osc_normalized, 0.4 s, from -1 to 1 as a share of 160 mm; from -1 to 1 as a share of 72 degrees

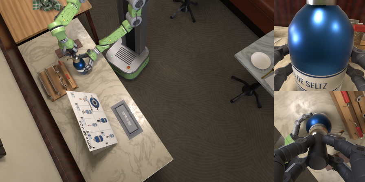R 602 31 1080, 0 0 -100, 67 -74 0, 11, tips 19 -14 147, 18 13 147, -18 13 147, -18 -15 147. L 595 34 887, 97 -17 -17, -17 -98 0, 82, tips 18 50 147, 18 -49 147, -18 -48 147, -18 50 147. Base. Camera 872 798 2180, -27 -20 -94, -60 80 0

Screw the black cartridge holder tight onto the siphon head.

[-0.002, 0.001, -0.001, -0.001, 0.002, -0.064, 1.00, 0.002, 0.057, -0.024, 0.000, -0.086, -0.040, 0.000, -0.085, -0.041, 0.000, 0.085, -0.038, 0.000, 0.000, 0.000, 0.000, 0.000, 0.000, -0.07, 0.000, 0.000, 0.000, 0.000, 0.000, 0.000, 0.000, 0.000, 0.000, 0.000, -0.006, 0.000, 0.000, 0.000, 0.000]
